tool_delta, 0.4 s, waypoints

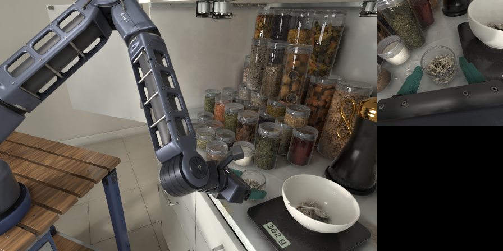R 159 417 465, 75 50 42, 49 0 -87, 78. Camera 453, 0 46 89, 100 0 0

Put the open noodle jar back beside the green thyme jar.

R499499516
